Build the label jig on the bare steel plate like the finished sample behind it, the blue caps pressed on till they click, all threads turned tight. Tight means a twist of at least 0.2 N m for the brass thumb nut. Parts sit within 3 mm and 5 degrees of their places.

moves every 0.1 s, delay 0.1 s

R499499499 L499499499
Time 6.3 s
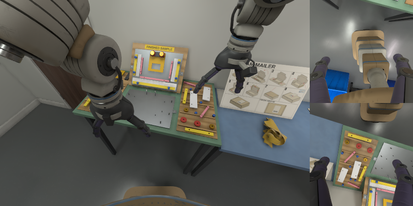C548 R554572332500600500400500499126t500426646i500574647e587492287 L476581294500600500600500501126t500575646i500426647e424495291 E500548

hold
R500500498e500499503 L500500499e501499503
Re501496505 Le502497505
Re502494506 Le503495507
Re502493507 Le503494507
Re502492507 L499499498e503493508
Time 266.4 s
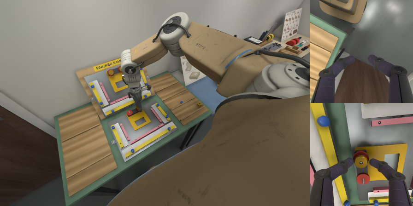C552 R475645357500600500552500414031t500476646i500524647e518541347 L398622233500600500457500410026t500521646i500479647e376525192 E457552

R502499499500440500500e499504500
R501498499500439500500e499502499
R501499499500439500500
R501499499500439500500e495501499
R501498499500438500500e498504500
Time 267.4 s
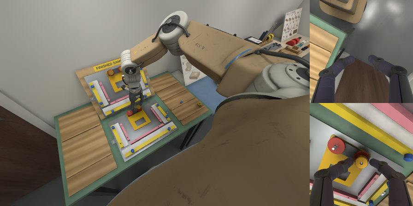C552 R475645357501600500531500595031t500476646i500524647e516539346 L398622233500600500457500410026t500521646i500479647e376525192 E457552

hold
R501499499500498500500
hold
R501499499
Rt500504501i500494500
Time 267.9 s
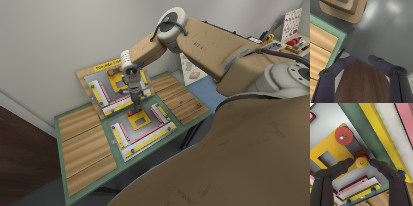C552 R475645357501600500509500600031t500476646i500524647e516539346 L398622233500600500457500410026t500521646i500479647e376525192 E457552

R501498500500501501500
R501498500500503501500t500505500i500494500
R501498499500508501500i500497500
R501499499500515500500t500507497i500491496
R501499499500532500500t500513495i500481492
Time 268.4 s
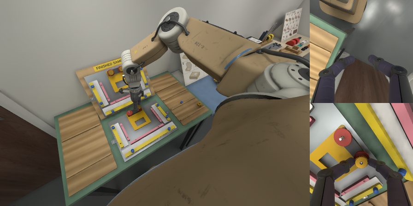C552 R475645357500600500517500599024t500480647i500520647e517539347 L398622233500600500457500410026t500521646i500479647e376525192 E457552

R502499499500550500500t500517493i500475489
R502498499500558500500
R502498499500560500500
R501498499500561500500
R501498499500562500500
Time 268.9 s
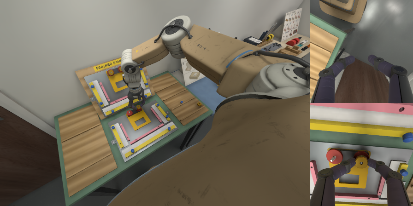C552 R475645357500600500588500547019t500482646i500518646e520544348 L398622233500600500457500410026t500521646i500479647e376525192 E457552

R501498499500561500500
R501498499500561500500
R501498499500562500500
R501498499500562500500
R501498499500561500500
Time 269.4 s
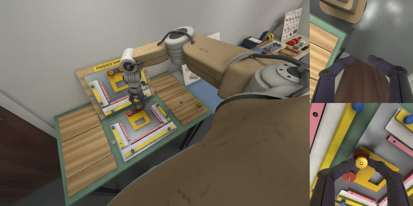C552 R475645357500600500576500435019t500482646i500518646e522551348 L398622233500600500457500410026t500521646i500479647e376525192 E457552

R501498499500562500500
R501498499500560500500
R501498499500561500500e498505498
R501498499500562500500
R501498499500561500500e497499499
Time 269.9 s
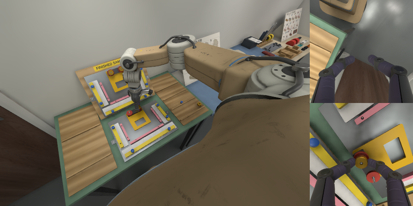C552 R475645357500600500488500401019t500482646i500518646e523555347 L398622233500600500457500410026t500521646i500479647e376525192 E457552

R501498499500562500500e497498499
R501498499500563500500e497498499
R501498499500561500500e496499499
R501498500500561500500
R501498500500562500500e498502498
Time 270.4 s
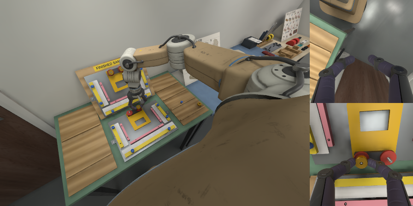C552 R475645357500600500403500475019t500482646i500518646e523555347 L398622233500600500457500410026t500521646i500479647e376525192 E457552

R501498500500562501500e498497500
R501498499500561501500
R501498500500561500500e497499499
R501498500500562500500
R501498499500561500500
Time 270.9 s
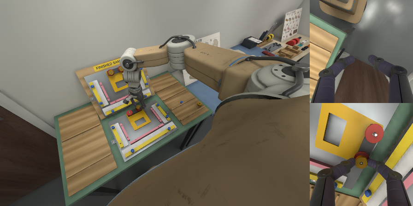C552 R475645357500600500426500567019t500482646i500518646e523555347 L398622233500600500457500410026t500521646i500479647e376525192 E457552

R502498499500561500500
R502498499500558500500
R502498499500537500500
hold
hold
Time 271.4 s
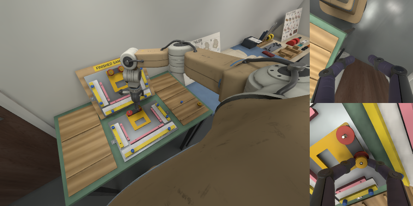C552 R475645357500600500504500600019t500482646i500518646e524559346 L398622233500600500457500410026t500521646i500479647e376525192 E457552

R502498499501500500500
hold
hold
R501498499500493500500t500512496i500482493
R501498499500484500500t500504499i500494498e496494500
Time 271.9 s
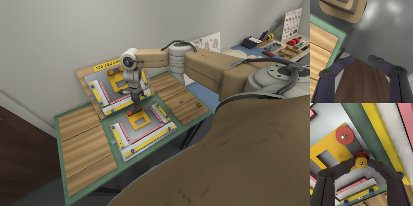C552 R475645357500600500501500600020t500482646i500518646e524559347 L398622233500600500457500410026t500521646i500479647e376525192 E457552

R502498499500466500500t500499500i500501500
R502498499500450500500t500497500i500503500
R501499499500441500500t500496500i500503500
R500498500500438500500
R501498499500438500500i500502500e494487501
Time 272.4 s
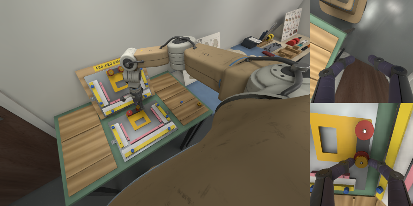C552 R475645357500600500425500566028t500477646i500522647e523555347 L398622233500600500457500410026t500521646i500479647e376525192 E457552

R501498499500439500500
R501499499500438500500
R501499499500440500500t500499500i500501500
R501498499500439500500
R501498499500440500500
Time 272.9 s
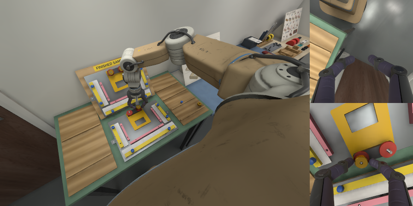C552 R475645357500600500403500475030t500476646i500523647e522550348 L398622233500600500457500410026t500521646i500479647e376525192 E457552

R502499499500439500500e493487498
R501499499500439500500
R501498499500439500500
R501499499501438500500
R501498499501438500500
